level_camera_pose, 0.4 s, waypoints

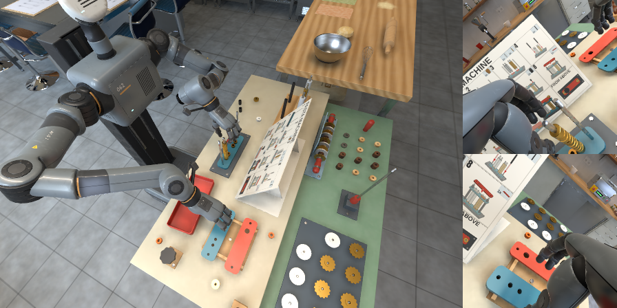R -91 725 211, -1 100 0, 89 0 -45, 70, tips 17 3 124, 28 90 125, 6 90 124, -16 90 121. L -58 676 510, 1 100 -2, -84 2 55, 35, tips 17 -21 124, 26 -72 125, 6 -73 125, -15 -73 121. Base. Camera 857, -4 85 53, 100 5 0
R477681303499600500589500455070t500500500i500500500m500500500r500500500 L485669377501600498416502555035t500500500i500500500m500500500r500500500 B500500500

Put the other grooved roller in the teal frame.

L509655401500600498416501555035
